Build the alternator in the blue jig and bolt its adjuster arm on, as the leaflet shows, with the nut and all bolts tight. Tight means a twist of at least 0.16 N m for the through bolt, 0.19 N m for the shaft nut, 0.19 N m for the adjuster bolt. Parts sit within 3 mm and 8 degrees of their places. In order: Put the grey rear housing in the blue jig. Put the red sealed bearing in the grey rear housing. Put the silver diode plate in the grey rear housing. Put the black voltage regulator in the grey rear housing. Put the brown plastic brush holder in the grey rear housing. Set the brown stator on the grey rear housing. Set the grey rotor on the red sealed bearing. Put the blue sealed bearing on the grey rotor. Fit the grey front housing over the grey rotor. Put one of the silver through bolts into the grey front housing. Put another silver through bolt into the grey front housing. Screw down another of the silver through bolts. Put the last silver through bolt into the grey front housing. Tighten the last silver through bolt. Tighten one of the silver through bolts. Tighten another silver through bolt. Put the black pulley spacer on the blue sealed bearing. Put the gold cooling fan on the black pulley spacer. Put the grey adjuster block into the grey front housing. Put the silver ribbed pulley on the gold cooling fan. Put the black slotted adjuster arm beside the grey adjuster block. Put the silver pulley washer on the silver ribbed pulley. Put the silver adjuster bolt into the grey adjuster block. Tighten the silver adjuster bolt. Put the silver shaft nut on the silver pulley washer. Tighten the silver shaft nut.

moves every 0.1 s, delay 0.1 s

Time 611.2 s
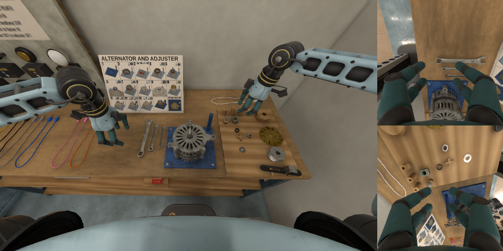C553 R560602344483598504474499403032t518476631i519524631m481524631r481476631e611535278 L436603313500600501501499600055t519535632i519464631m481465631r481535631e379543262 E500554

R500549499501501500500
R500549499
R500546499e493514510
R500542498
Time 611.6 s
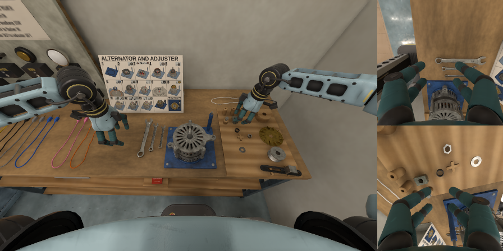C553 R560618344483598504473500404032t518476631i519524631m481524631r481476631e610540281 L437603313500600501501499600055t519535632i519464631m481465631r481535631e379543262 E500554

R500532498
R500522498
R500512499
hold
